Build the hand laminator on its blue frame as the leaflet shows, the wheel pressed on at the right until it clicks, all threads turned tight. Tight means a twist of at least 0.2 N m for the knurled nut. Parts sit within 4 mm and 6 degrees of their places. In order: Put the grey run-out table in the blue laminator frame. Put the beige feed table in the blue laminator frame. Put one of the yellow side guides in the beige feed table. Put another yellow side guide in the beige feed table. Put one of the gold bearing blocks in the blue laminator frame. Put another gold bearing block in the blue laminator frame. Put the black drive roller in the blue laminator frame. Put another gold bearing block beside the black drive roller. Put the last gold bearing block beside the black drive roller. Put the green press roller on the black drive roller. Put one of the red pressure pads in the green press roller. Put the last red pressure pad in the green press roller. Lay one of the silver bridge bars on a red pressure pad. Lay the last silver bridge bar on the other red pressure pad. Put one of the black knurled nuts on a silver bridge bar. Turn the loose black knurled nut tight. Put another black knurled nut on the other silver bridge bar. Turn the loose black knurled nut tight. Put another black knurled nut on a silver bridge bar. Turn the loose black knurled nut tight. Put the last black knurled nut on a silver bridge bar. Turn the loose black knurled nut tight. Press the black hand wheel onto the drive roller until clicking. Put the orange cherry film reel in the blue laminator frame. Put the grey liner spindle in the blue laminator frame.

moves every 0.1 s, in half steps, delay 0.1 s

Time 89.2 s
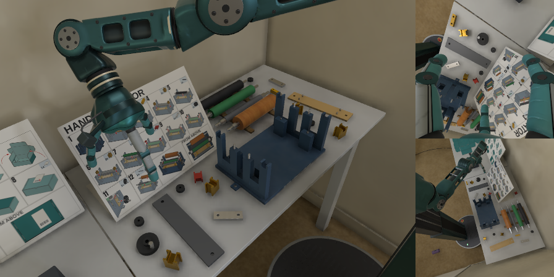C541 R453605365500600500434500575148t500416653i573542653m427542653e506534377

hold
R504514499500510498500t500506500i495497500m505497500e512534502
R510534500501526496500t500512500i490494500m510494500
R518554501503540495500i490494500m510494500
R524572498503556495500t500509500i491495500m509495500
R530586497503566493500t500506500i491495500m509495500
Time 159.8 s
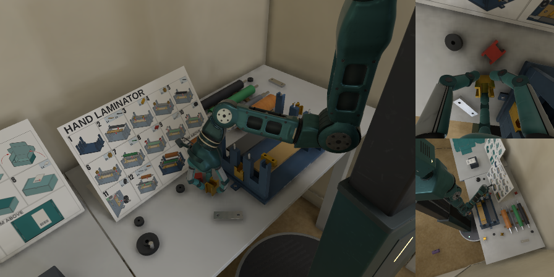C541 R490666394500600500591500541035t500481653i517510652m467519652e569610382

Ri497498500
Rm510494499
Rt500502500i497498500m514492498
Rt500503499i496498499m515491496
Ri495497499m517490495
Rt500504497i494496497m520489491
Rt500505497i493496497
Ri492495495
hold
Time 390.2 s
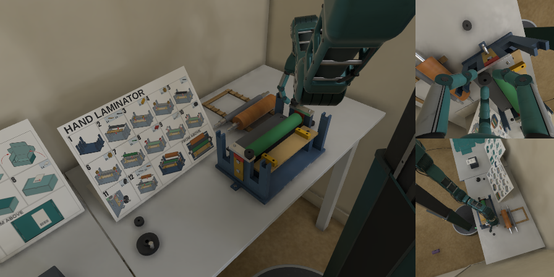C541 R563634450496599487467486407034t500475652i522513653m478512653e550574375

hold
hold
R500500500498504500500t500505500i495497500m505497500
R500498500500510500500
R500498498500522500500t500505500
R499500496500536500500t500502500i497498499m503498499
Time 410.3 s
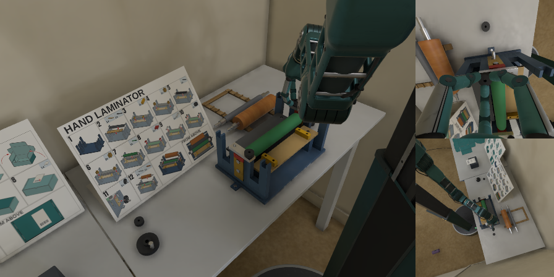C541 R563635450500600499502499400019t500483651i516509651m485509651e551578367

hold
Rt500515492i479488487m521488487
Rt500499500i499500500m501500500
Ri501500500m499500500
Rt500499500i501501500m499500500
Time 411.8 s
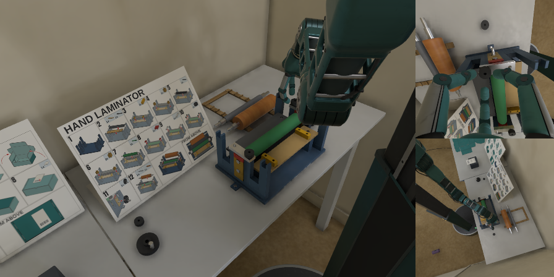C541 R559628447500600499505499400037t500473652i523513652m476514653e549580365

R405486436494468499500
R398490429496466501500
R395492427496466501500
R397494427496464501500
R398494429496464503500
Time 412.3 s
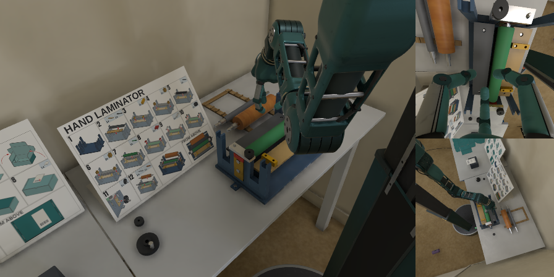C541 R532625429502600497535496406037t500473652i523513652m476514653e541585351

R397496427496466503500
R395500427496466503500
R397506427496466503500
R400514429498466502500
R405522434498468502500
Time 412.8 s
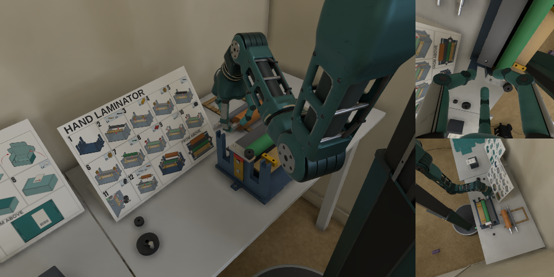C541 R505626410503600496563495422037t500473652i523513652m476514653e538587340

R407532438498470502500
R407542440496470503500
R405550438496468503500
R405554438499468504500
R407554436501468504500
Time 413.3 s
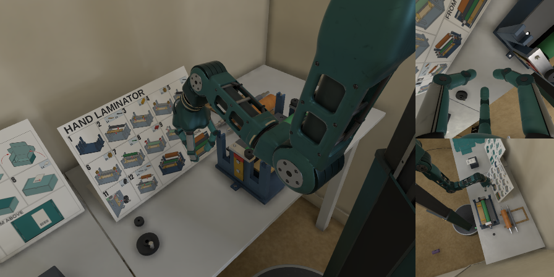C541 R480637393503600495583494444037t500473652i523513652m476514653e536587337

R407554436501468504500
R407556434499468506500
R405554436501470506500
R407554436503470506500
R407552436505470505500
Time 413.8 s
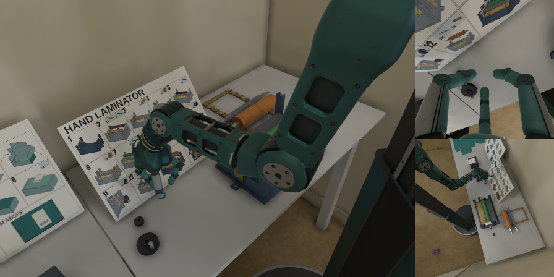C541 R455652376502600497595497470037t500473652i523513652m476514653e526586338

R420550442505476503500
R445546458503482504500
R470534474503490504500
R486516490
hold
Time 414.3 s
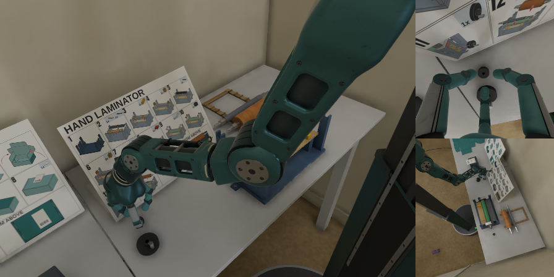C541 R441662366501600500599499484037t500473652i523513652m476514653e517583339

hold
hold
hold
hold
R500502500
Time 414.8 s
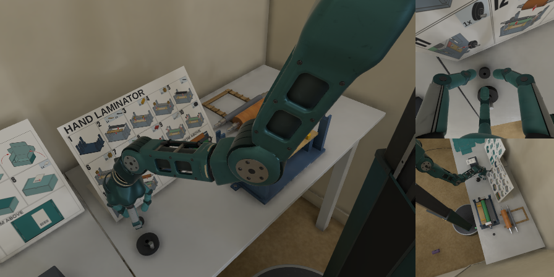C541 R441662366500600500599500484037t500473652i523513652m476514653e517583339

R500504500
hold
hold
R498512502498498500500
R498524502
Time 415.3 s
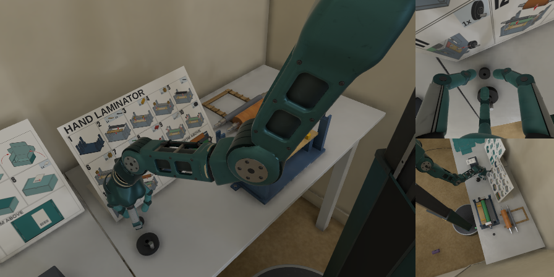C541 R441663366500600500599500485037t500473652i523513652m476514653e516583340

R498528502500498500500
R500526500
R500516500
hold
hold
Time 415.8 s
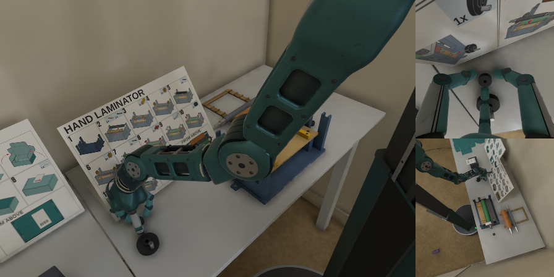C541 R441668366500600500599500485037t500473652i523513652m476514653e513582341

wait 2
Rt500502500i498499500m503498500
Rt500508500i493496500m505497500
Rt500510500i496498500
Rt500504500i496498500m505497500
Rt500504500i496498500m505497500
Rt500502499i495497498m505497498
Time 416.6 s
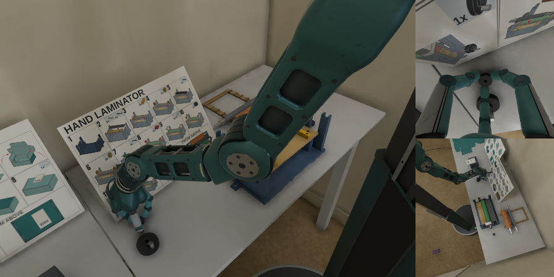C541 R441668366500600500599500485025t500480652i519511652m481511653e513582341

Rt500505498i493496497m507496496
Rt500505497i492495496m508495495
Rt500506497
hold
Rt500505498i492495496
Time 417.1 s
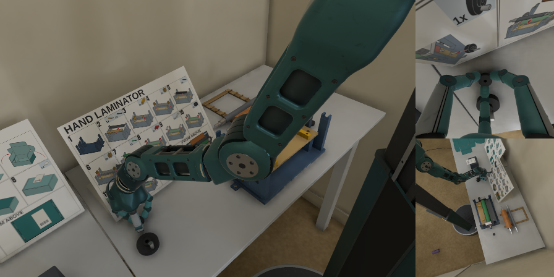C541 R441669366500600500599500485022t500482652i517510652m483510652e513582341

hold
Ri491495496
R500496502500498500500
R508478513506486497500
R517458528513472492500
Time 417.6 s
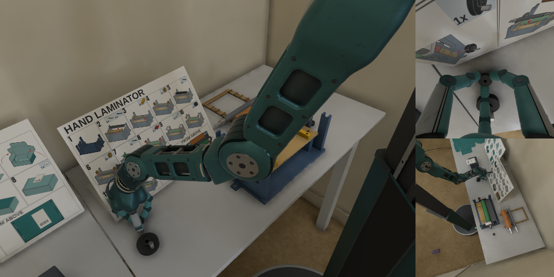C541 R441668367501600500599499487022t500482652i517510652m483510652e514582341

R525450543520456489500
R531450554526442488500t500507497i490494495m509495496
R531450558526434488500t500508497i489494495m510494495
R531448558525430490500i488493494m511494495
R533450554523430492500
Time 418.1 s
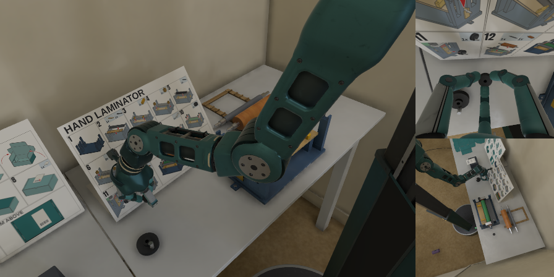C541 R449654380504597523593488534021t500482652i517510652m483510652e520584342

R536450551523430494500
R538448549524430496500
R540448548524430496500
R540448550525432494500
R537452553527432494500
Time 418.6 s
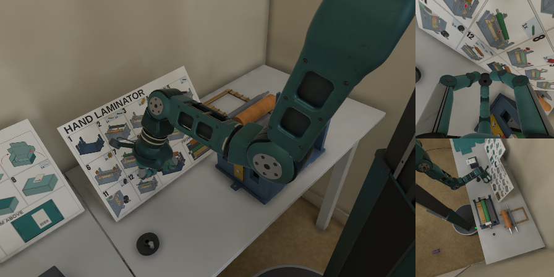C541 R459640394486590541553472580021t500482652i517510652m483510652e527586342

R533456556527432492500
R529458558527432490500
R526460561527432490500
R522464561527432490500
R520468560527432490500
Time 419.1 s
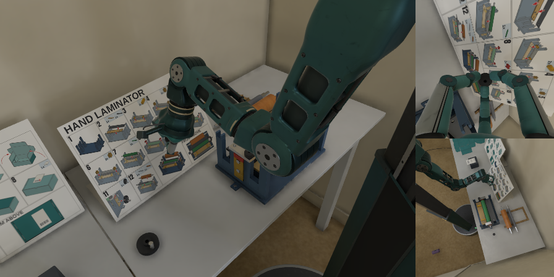C541 R467628409463581546495449586021t500482652i517510652m483510652e528584348

R517470556526436488500
R511476547523446490500
R508484535517460491500
R505492517509478494500
R501496506
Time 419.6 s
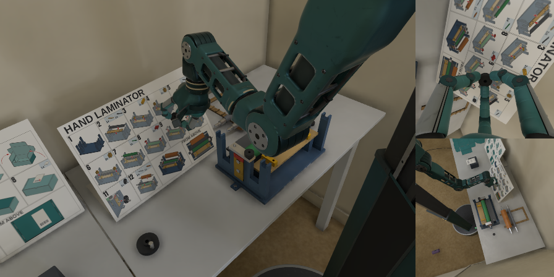C541 R470622421448576539453436561021t500482652i517510652m483510652e526582355

hold
hold
hold
B495500502
B487500506
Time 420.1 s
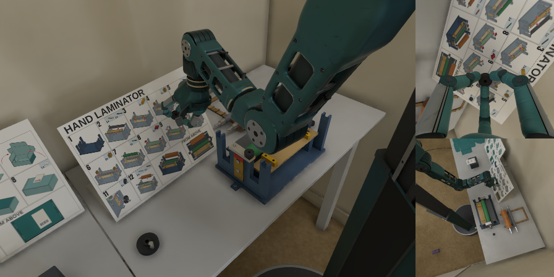C541 R470621422448576539452436561021t500482652i517510652m483510652e527582355

B477500510
B467500515
B458499518
B451499522
R504498499 B445499524
